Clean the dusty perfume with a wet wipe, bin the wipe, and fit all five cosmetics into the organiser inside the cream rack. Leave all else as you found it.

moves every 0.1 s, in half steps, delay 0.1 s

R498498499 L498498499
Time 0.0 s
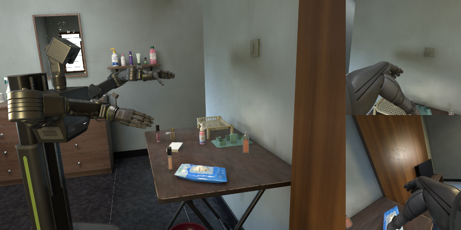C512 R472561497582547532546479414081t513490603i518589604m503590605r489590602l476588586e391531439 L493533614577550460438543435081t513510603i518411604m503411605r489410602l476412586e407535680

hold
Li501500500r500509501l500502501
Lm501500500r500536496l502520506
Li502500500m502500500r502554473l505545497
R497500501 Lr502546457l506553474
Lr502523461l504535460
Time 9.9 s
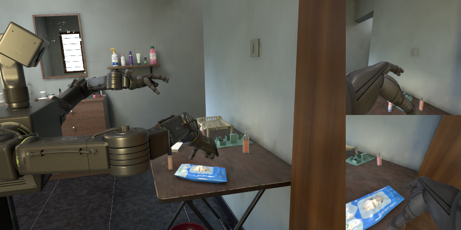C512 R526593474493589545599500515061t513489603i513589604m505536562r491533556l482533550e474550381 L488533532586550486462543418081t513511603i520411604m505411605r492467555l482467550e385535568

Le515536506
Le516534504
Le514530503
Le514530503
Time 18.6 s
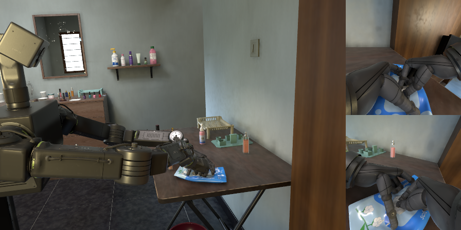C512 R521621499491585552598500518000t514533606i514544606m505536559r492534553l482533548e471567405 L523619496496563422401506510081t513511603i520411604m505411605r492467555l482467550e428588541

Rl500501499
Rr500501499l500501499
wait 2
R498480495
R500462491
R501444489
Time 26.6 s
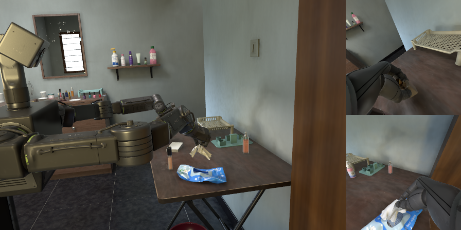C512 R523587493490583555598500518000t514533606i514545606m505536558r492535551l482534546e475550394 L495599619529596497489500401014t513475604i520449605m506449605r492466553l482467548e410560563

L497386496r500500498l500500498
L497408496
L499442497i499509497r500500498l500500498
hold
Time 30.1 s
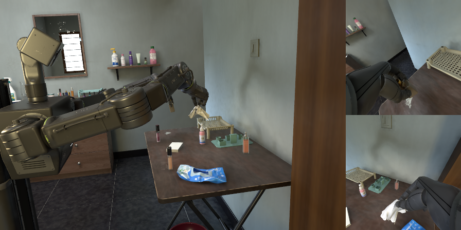C512 R524551515490583555598500518000t514533606i514545606m505536558r492535551l482534546e472533418 L495576651529596497489500401014t512476604i519449605m505449605r491464547l482465543e413551591

B510559500
B510561499
B510563499
B510565500
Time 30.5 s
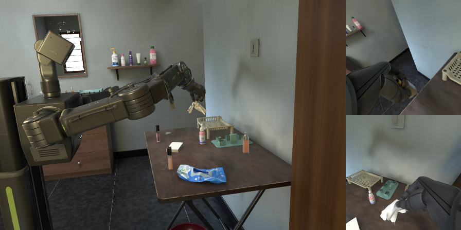C512 R524552542490583555598500517000t514533606i514545606m505536558r492535551l482534546e472533443 L496576677529596497489500401014t512476604i519449605m505449605r491464547l482465543e413551617

B511565500
B511565499
B511565499
B511564500
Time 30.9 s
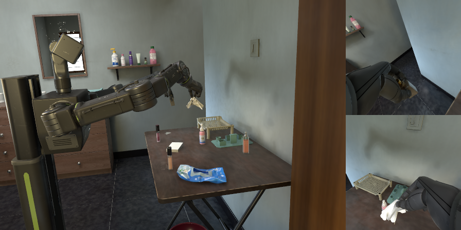C512 R524552570490583555598500517000t514533606i514545606m505536558r492535551l482534546e472533472 L496576705529596497489500401014t512476604i519449605m505449605r491464547l482465543e413551646

B510563500
B510561500
B510558499
B509554499
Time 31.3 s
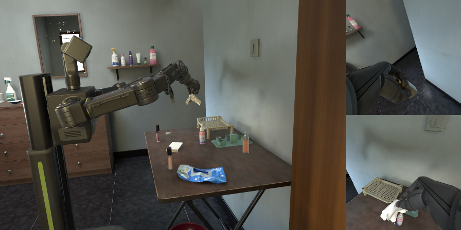C512 R524551598490583555598500517000t514533606i514545606m505536558r492535551l482534546e472533499 L496576733529596497489500401014t512476604i519449605m505449605r491464547l482465543e413551673

B508550500
B508546500
B507542500
B506537500
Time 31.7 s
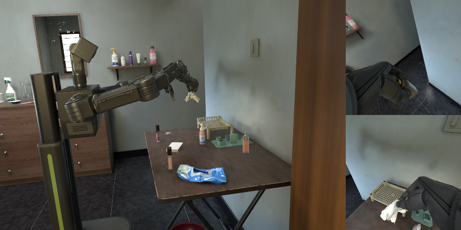C512 R524551619491583555599500517000t514533606i514545606m505536558r492535551l482534546e472533521 L496576754529596497489500401014t512476604i519449605m505449605r491464547l482465543e414551696

R497498496 B505532500
B504526499
B503520499
B503514500
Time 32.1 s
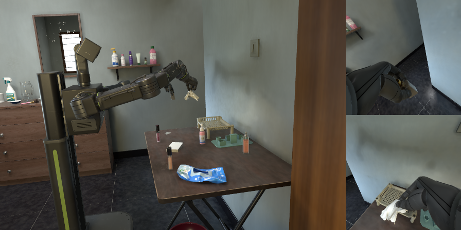C512 R524552632491583555599500517000t514533606i514545606m505536558r492535551l482534546e472533536 L496576768529596497488500401014t512476604i519449605m505449605r491464547l482465543e414551710

B502508500
hold
hold
hold
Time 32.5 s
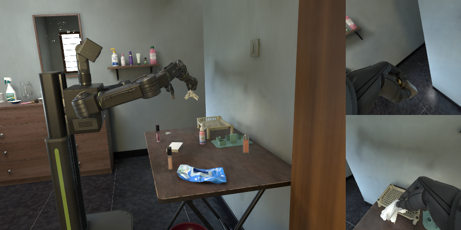C512 R525552635491583555599500517000t514533606i514545606m505536558r492535551l482534546e472533540 L497576770529596497489500401014t512476604i519449605m505449605r491464547l482465543e414551715

hold
hold
hold
hold
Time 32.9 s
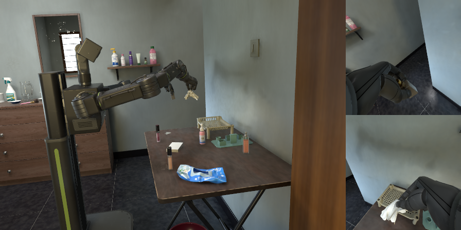C512 R525552635491583555599500517000t514533606i514545606m505536558r492535551l482534546e472533540 L496576770529596497489500401014t512476604i519449605m505449605r491464547l482465543e414551714

hold
hold
hold
R497498489502500492500 L508502471494506495500
R494498481504500484500 L519506442485512490500
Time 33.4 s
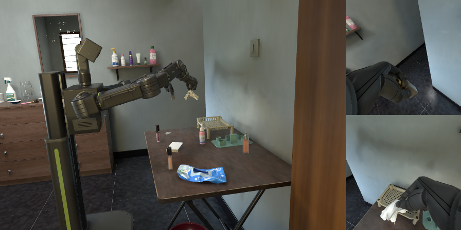C512 R525551635491583555599500517000t514533606i514545606m505536558r492535551l482534546e472533540 L496576770529596497489500401014t512476604i519449605m505449605r491464547l482465543e414551714

R492496471506500476500 L531510410477518484500
R492496467508500471500 L535512392472522481500i499508497m500510495
R491496466508500471500 L541514382471524478500
R489498465508500471500 L542514380469526477500
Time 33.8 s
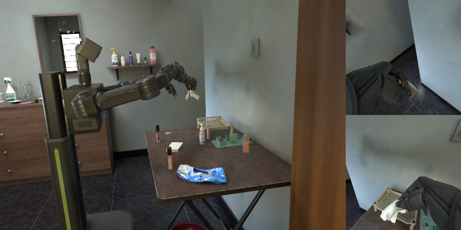C512 R524551631502582557598487517000t514533606i514545606m505536558r492535551l482534546e471534533 L502578757536592483479490403014t512476604i519449605m505449605r491464547l482465543e411554716

R486500466507500470500 L541514377466524478500e495518502
R484500465508500468500 L539514376465524480500
R483500462506500467500 L536512374465522480500
R482500461505500469500 L532510372467520481500
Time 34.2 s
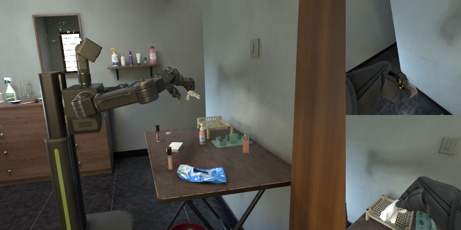C512 R523551625517577561593467515000t514533606i514545606m505536558r492535551l482534546e470537523 L510581735543581461463476410014t512476604i520449605m506449605r491464547l482465543e409558716

R480500460505500469500e490526454 L528506371466518483500
R478502459505502469500e489528456 L527504370466516483500
R475504458505502469500e486528457 L524504371465514484500
R471504456502504470500 L522502370467512485500
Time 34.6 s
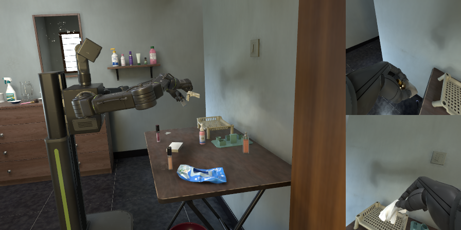C512 R520551619533571563585449514000t514533606i514545606m505536558r492535551l482534546e468541514 L516582712546566441450464421014t512476604i520449605m506449605r491464547l482465543e409562716

R467506456500504469500 L519500368466512487500
R463506454500504469500 L515498366465510489500e521522486
R459508452499504468500 L510496368467508490500e521518486
R458508451499506468500 L508494367466506492500
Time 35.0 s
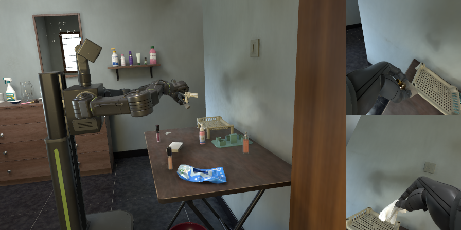C512 R515552611547562562573433511000t514533606i514545606m505536558r492535551l482534546e465547506 L520582688546549426442454433014t512476604i520449605m506449605r491464547l482465543e411567714

R456508450499506468500 L503492367468504492500
R456508450498506470500 L502490366467504494500
R456510450498506470500 L496488368468502497500
R458510451498506470500 L494484368467500499500t502482494i499507498m498511495
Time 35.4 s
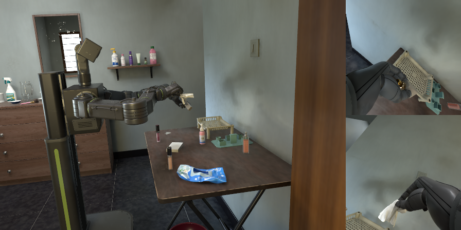C512 R508553602561552560559420509000t514533606i514545606m505536558r492535551l482534546e461553498 L521581664546531417438444445014t512476604i520449605m506449605r491464547l482465543e416571711

R457510453499506468500 L491484369468498501500
R459510454499506468500e467524463 L487482367468498501500e540528462
R461508457499506470500 L485480368470498502500e543528457
R467506463499506477500 L483480372470496502500e544530450
